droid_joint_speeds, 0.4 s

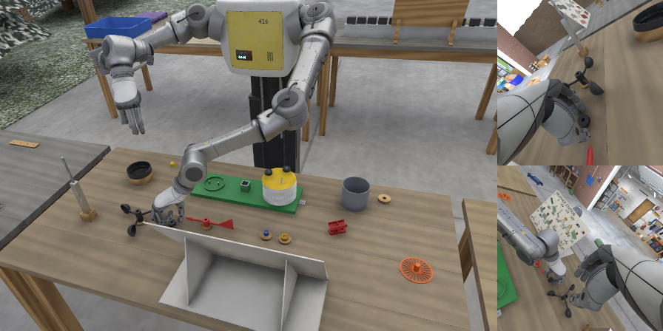R joints 51 62 -37 123 65 -77 35, 626 -218 322, -1 0 -100, 86 50 0, 33, tips 15 26 134, 25 75 135, 7 75 135, -11 44 71. L joints 66 11 -79 60 68 -37 5, 711 -125 24, -1 1 -100, -50 86 1, 35, tips 14 -25 134, 26 -76 135, 7 -77 136, -11 -44 71. Torso joints 793. Base. Camera 1404 446 847, -75 -30 -59, -33 94 -7

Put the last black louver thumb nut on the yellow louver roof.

[0.00, 0.00, 0.00, 0.00, 0.00, 0.00, 0.00, 0.68, 0.000, 0.000, 0.000, 0.000, 0.000, 0.000, 0.000, 0.000, 0.000, 0.000, 0.000, 0.000, -0.02, -0.02, 0.00, -0.04, 0.01, 0.04, -0.04, 0.66, 0.000, 0.000, 0.000, 0.000, 0.000, 0.000, 0.000, 0.003, 0.000, 0.000, 0.000, 0.000, 0.000, 0.000, 0.000, 0.000]
